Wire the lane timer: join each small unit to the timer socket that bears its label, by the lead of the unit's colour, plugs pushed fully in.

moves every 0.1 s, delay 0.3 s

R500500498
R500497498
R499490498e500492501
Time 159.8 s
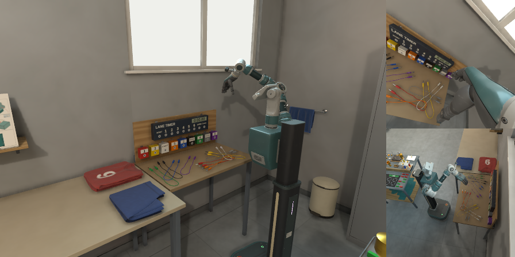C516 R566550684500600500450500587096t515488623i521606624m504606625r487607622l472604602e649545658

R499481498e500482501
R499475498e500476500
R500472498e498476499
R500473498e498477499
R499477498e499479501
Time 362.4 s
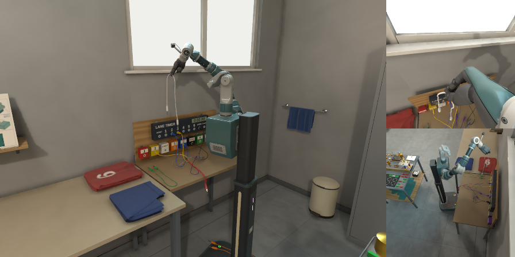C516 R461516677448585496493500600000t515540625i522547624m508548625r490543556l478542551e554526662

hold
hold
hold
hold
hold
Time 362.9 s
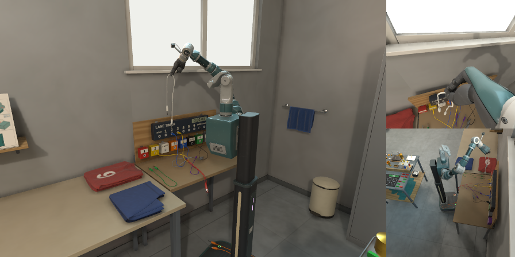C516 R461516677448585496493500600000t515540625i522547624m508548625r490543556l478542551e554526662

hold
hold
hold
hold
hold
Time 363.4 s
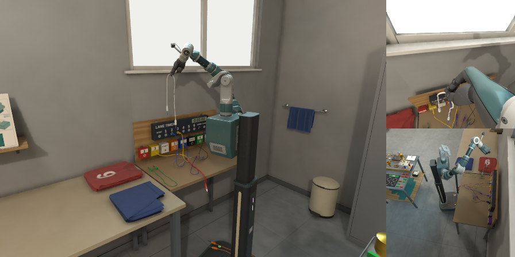C516 R461516677448585496493500600000t515540625i522547624m508548625r490543556l478542551e554526662

hold
hold
hold
hold
hold
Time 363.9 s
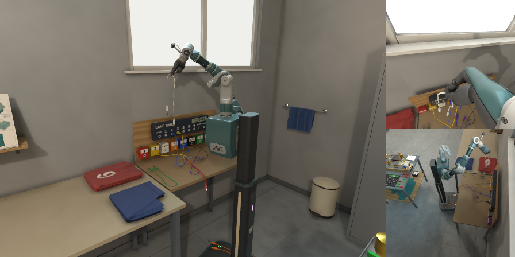C516 R461516677448585496493500600000t515540625i522547624m508548625r490543556l478542551e554526662

hold
hold
hold
hold
hold
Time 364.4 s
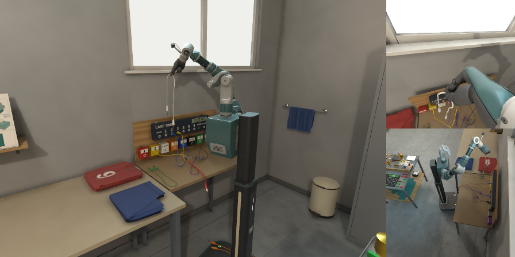C516 R461516677448585496493500600000t515540625i522547624m508548625r490543556l478542551e554526662

hold
hold
hold
hold
hold
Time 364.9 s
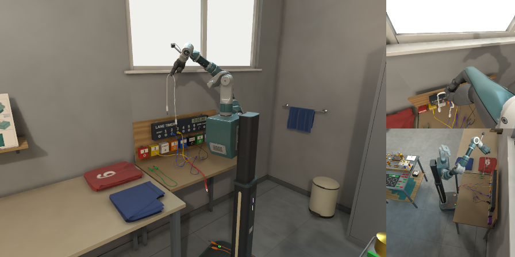C516 R461516677448585496493500600000t515540625i522547624m508548625r490543556l478542551e554526662

R496505494
R490512490
R483520485501500499500
R478525482
R477529480500500498500
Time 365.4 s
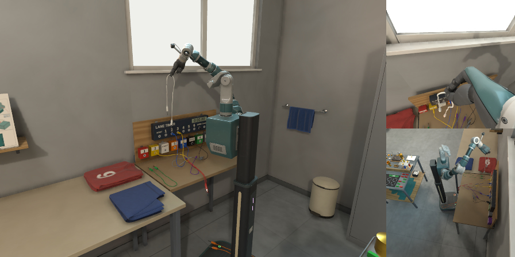C516 R460518675448585496493500600000t515540625i522547624m508548625r490543556l478542551e554526662

R478530481e487503499
R479531482500500498500
R481532483
R482534485500500498500
R484535487
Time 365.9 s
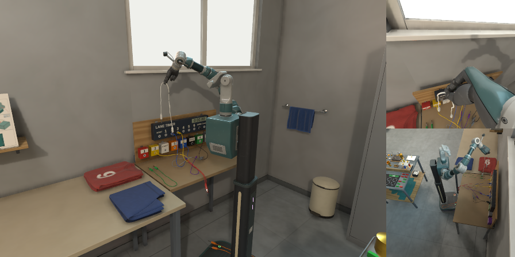C516 R448533667450587497493500600000t515540625i522547624m508548625r490543556l478542551e547528662

R486536488500500499500
R488537489500500499500
R491538490500500498500
R493539491
R496539491501500498500
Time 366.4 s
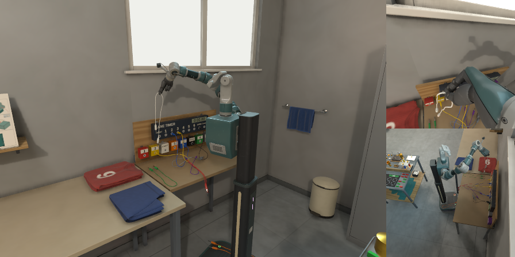C516 R440552661452588497493500600000t515540625i522547624m508548625r490543556l478542551e541532663

R499539490
R503538489500499498500e497508505
R507539488
R511537488500500498500
R513536487
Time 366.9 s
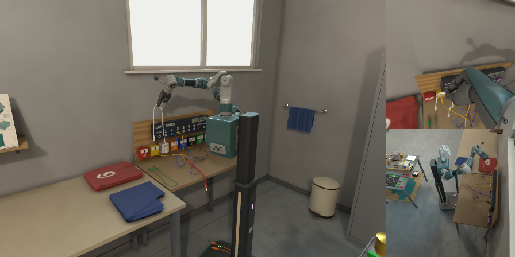C516 R438573657455589497493500600000t515540625i522547624m508548625r490543556l478542551e537537666

R516534486500501498500
R519533484500501497500
R521532484500501497500
R522531484500502497500
R523530484500502497500
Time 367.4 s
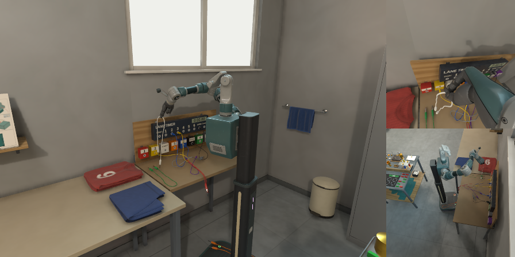C516 R445592651458591497494500600000t515540625i522547624m508548625r490543556l478542551e537541669

R524529483501502496500e496501499
R524528483501502496500
R524528482500502497500
R524528482500502497500
R525529482500502497500
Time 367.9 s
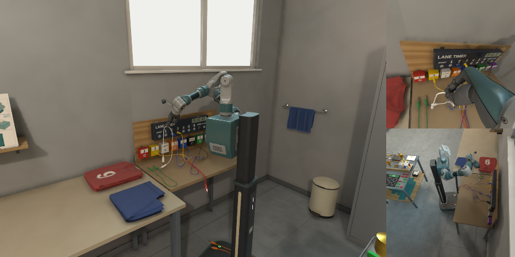C516 R458608643463593499497500600000t515540625i522547624m508548625r490543556l478542551e536542670

R524529482500502496500
R523529482500502496500
R523529482500502497500
R523529482500502497500
R523530482500502497500
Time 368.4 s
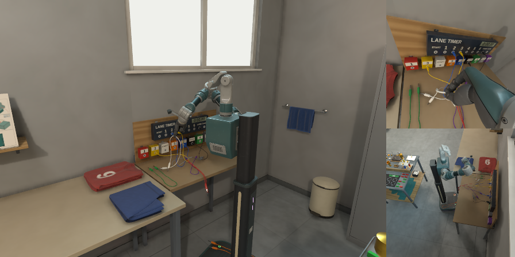C516 R470623635468595500501500600000t515540625i522547624m508548625r490543556l478542551e530546668

R522530483500502497500e479512491
R521531483500502496500e477514490
R521531483500502496500e476517489
R521531483500502497500
R521532484500502497500
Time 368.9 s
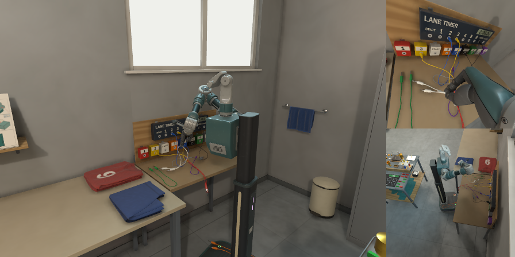C516 R482639626473596502505500600000t514540625i522547624m508548625r490543556l478542551e519552664

R520532484499502497500
R520533485499502497500
R519533485500502497500
R519532486500501497500e482537490
R515526488500501497500e489540498
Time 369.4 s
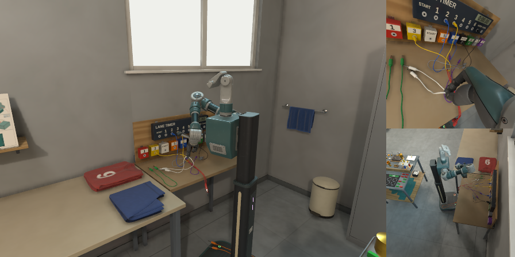C516 R493656619478598501508500600000t514540625i522547624m508548625r490543556l478542551e506565658

R512519491e494533500
R506510495500501499500e497516499
hold
hold
R500500499
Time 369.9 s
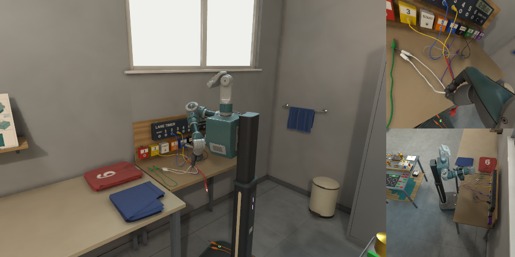C516 R500669614482598502510500599000t514540625i522547624m508548625r490543556l478542551e500581654

hold
R501500499
R506499496500503500500e500506502
R512499494500507500500e500514503
R519500492500511500500e501527503
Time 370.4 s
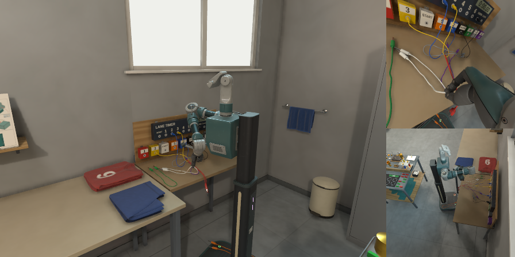C516 R500669614482598502510500599000t514540625i522547624m508548625r490543556l478542551e500581654

R523501491500513500500e500527502
R526504492500515500500
R525508494500515500500
R520509496500512499500
R515507498500509499500
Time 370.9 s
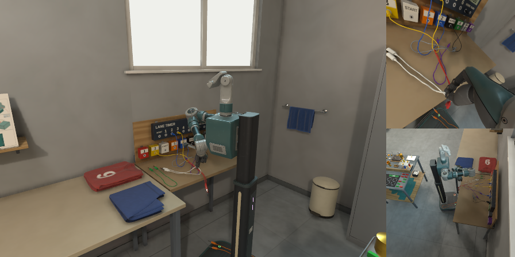C516 R510669611483598505529500596000t514540625i522547624m508548625r490543556l478542551e500592655

R508504499
hold
R500500498500500500500
hold
Rm497491495
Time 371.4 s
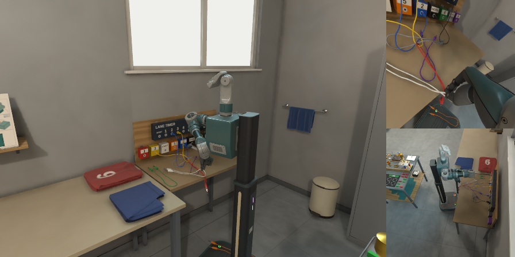C516 R516672610484598507542500591000t514540625i522547624m508548625r490543556l478542551e500598655

Rt502513495i500498499m498497497r500499502l500499501
Rt501498498i503513502m500510499r500498507l501498506
Rt501486500i502519501m500519500r500498506l501498505
Rt500483501i501520501m500520501
Rt500486501i500514499r500500502l500500502
Rt500495500i500506499m500504500r500500502l500500502
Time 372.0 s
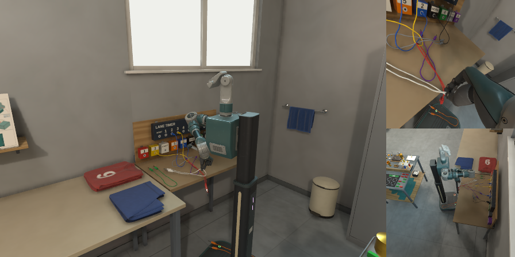C516 R516672610484598507542500591003t515538623i524556626m507557624r490541561l479540555e500598655

Rr500500502
Rr500500502l500500502
R500499499r500500502
R499498500
R492493503l501500501
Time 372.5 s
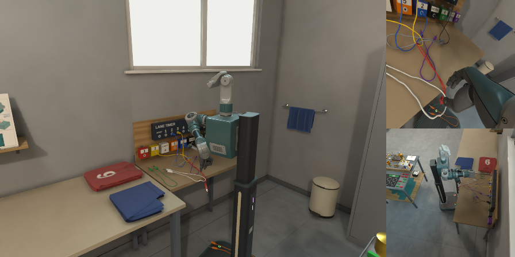C516 R516672610484598507542500591029t515525624i524569625m506569625r490541564l478539558e500598655

R483489507
R471485511
R462484513500499500500
R456485514500498500500
R455489514500497500500
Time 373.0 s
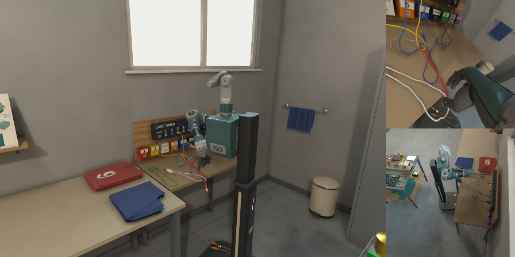C516 R509668613484599507542500591029t515525624i524569625m506569625r490541566l479539559e502592658

R454492515500497501500
R455494516500497501500
R455495518
R457497521501497500500
R460499526501497500500
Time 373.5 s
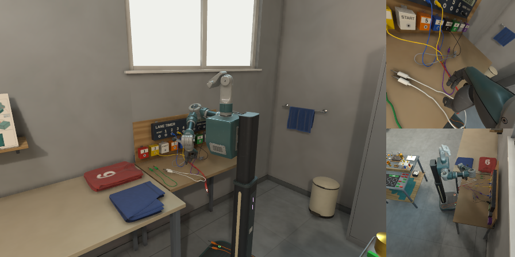C516 R486663621484599506538501593029t515525624i524569625m506569625r490541566l479539559e506582663

R465501529500497501500
R474503528500498501500
R484505523500498501500
R493504513
hold
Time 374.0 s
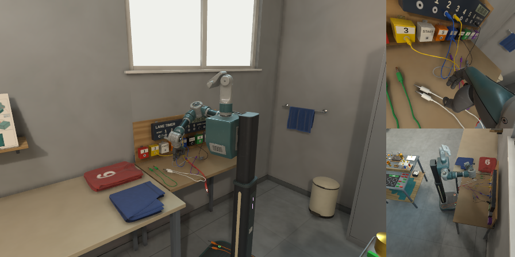C516 R466662635484599505534500594029t515525624i524569625m506569625r490541566l479539559e509580666

hold
hold
hold
R486502502t500502500i500499500m500498500
R471504505i500501501m500499500
